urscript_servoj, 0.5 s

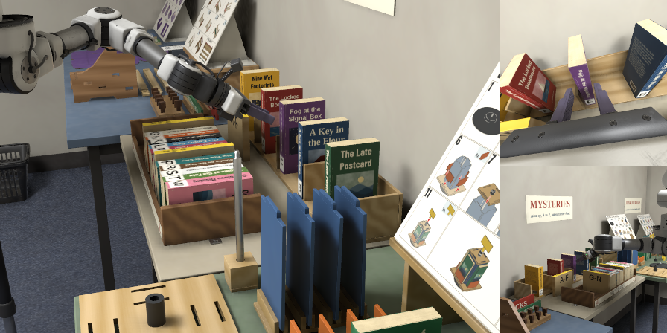R joints -56 96 101 127 154 67 -91, 810 -45 152, 87 -1 -50, -1 -100 0, 39. Torso joints 620. Base. Camera 356 -1510 630, 25 89 -37, 96 -28 -2
servoj([-0.9760, 1.6712, 1.7602, 2.2214, 2.6931, 1.1725, -1.5867])
rq_move(166)
set_torso([0.620])
set_base([0.000, 0.000, 0.0000])

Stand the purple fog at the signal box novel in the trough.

servoj([-0.9016, 1.6306, 1.8029, 2.0604, 2.7353, 1.0994, -1.5777])
rq_move(175)
set_torso([0.616])
set_base([0.000, 0.000, 0.0003])
